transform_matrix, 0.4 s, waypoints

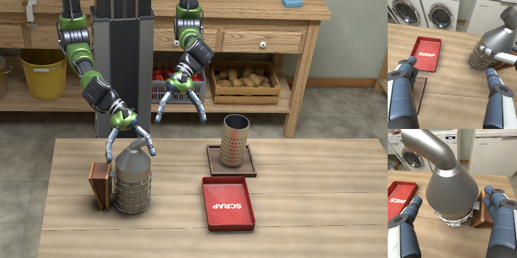R 666 -101 1068, 85 3 -53, 4 -100 0, 119, tips 0 -69 146, 12 67 147, -12 67 147. L 576 78 1121, 76 -11 -64, -14 -99 0, 126, tips 0 75 145, 12 -74 147, -12 -74 147. Base. Camera 1987 -339 2220, -75 25 -61, 26 96 8
right matrix: 0.530 0.037 0.847 0.666 0.021 -0.999 0.030 -0.101 0.848 0.002 -0.531 1.068; gripper: 0.119; thumb: 0.000 -0.069 0.146; index: 0.012 0.067 0.147; middle: -0.012 0.067 0.147
left matrix: 0.638 -0.141 0.757 0.576 -0.090 -0.990 -0.108 0.078 0.765 0.001 -0.644 1.121; gripper: 0.126; thumb: 0.000 0.075 0.145; index: 0.012 -0.074 0.147; middle: -0.012 -0.074 0.147
base: 0.000 0.000 0.000

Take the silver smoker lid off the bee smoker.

right matrix: 0.531 0.037 0.847 0.692 0.021 -0.999 0.030 -0.100 0.847 0.002 -0.531 1.053; gripper: 0.106; thumb: 0.000 -0.062 0.146; index: 0.012 0.060 0.147; middle: -0.012 0.060 0.147
